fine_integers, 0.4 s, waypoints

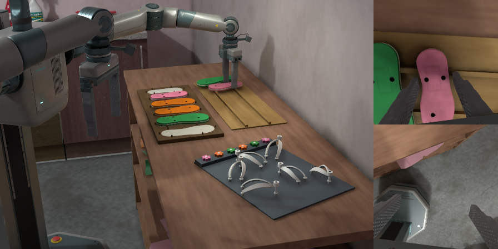R 474 -290 250, 0 0 -100, 0 -100 0, 128. L 565 736 34, -1 0 -100, 68 -73 0, 63. Base. Camera 1076 -1412 753, -29 88 -38, 95 31 -3
47370,-29040,25031,31413,0,-38,12800,56512,73647,3389,-29211,-11497,74,6306,0,0,0

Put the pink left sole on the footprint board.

47368,-29048,25031,31415,-2,-38,12800,56455,73662,3100,-29208,-11505,53,3606,0,-3,2
